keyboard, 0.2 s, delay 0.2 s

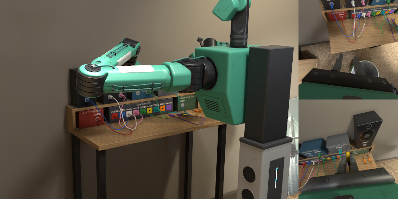R 245 325 2295, -41 63 66, 84 0 54, 12. L -108 344 1794, -12 89 45, 97 1 24, 34. Base. Camera 632, 0 22 97, 100 -1 0

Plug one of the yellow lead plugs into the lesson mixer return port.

R> r48 s5 i2 j1 x12
